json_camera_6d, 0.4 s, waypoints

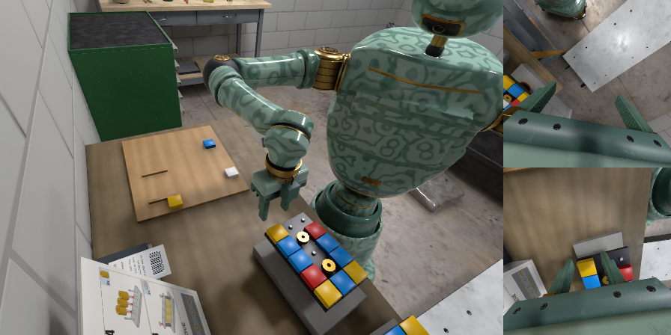R 52 97 609, -7 74 67, 85 -30 42, 50. L 583 212 381, -7 74 67, 91 32 -25, 110. Base. Camera 625, 7 -74 -67
{"right": {"position": [0.052, 0.097, 0.609], "rotation": [-0.516, -0.597, 0.614, 0.854, -0.303, 0.423], "gripper": 0.050}, "left": {"position": [0.583, 0.212, 0.381], "rotation": [0.400, -0.589, 0.702, 0.914, 0.318, -0.254], "gripper": 0.110}, "base": [0.000, 0.000, 0.000]}

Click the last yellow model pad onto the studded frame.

{"right": {"position": [-0.083, 0.072, 0.669], "rotation": [-0.441, -0.618, 0.651, 0.895, -0.249, 0.370], "gripper": 0.050}, "left": {"position": [0.583, 0.212, 0.381], "rotation": [0.400, -0.590, 0.702, 0.914, 0.317, -0.254], "gripper": 0.110}, "base": [0.000, 0.000, 0.000]}
